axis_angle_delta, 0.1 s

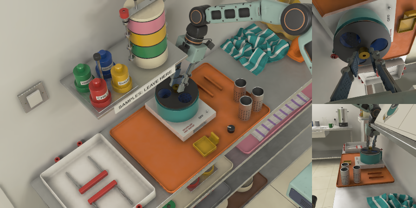R 650 98 168, 1 44 -90, -100 1 0, 29. Base. Camera -203 831 1474, 50 -37 -78, -66 -75 -7

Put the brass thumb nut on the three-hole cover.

position: -0.1 0.1 -0.1; rotation: 0.09 0.09 -0.99 17.1; gripper: 2.5
base: 0.0 0.0 0.0
